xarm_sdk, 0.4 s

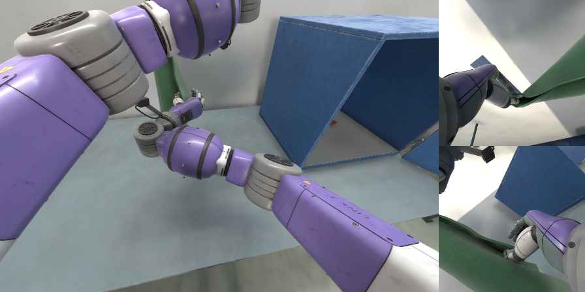R 649 109 1080, 97 23 0, 23 -97 1, 28, tips 15 24 124, 21 68 125, 4 68 125, -13 69 122. L 669 151 1320, -3 100 3, -99 -2 -15, 0, tips 18 -38 125, 21 -52 126, 4 -46 126, -13 -47 122. Base. Head 0 45. Camera 171 0 1305, 71 0 -71, 0 -100 0
right.set_servo_cartesian([648.9, 108.5, 1080.2, 93.8, -89.6, 99.6])
right.set_gripper_position(252)
right.move_thumb(15.1, 24.1, 124.4)
right.move_index(20.9, 67.6, 125.3)
right.move_middle(4.0, 67.5, 125.2)
right.move_ring(-12.6, 68.7, 121.7)
left.set_servo_cartesian([669.1, 150.6, 1319.9, -76.5, 81.4, 15.0])
left.set_gripper_position(0)
left.move_thumb(18.3, -38.5, 125.0)
left.move_index(21.2, -52.4, 126.3)
left.move_middle(4.0, -46.4, 125.6)
left.move_ring(-12.7, -47.3, 121.9)
base.move(0.0, 0.0, 0.0)
head.move(0.0, 44.9)

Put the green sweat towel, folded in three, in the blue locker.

right.set_servo_cartesian([649.1, 108.7, 1080.4, 94.4, -89.6, 99.0])
right.set_gripper_position(129)
right.move_thumb(15.2, 31.3, 124.5)
right.move_index(20.9, 59.5, 125.3)
right.move_middle(4.0, 59.4, 125.2)
right.move_ring(-12.6, 60.6, 121.7)
left.set_servo_cartesian([668.9, 150.7, 1320.3, -76.3, 81.4, 15.2])
left.move_thumb(22.3, -83.1, 98.7)
left.move_index(18.4, -23.3, 111.1)
left.move_middle(5.1, -33.4, 116.8)
base.move(-0.1, 0.0, 0.0)
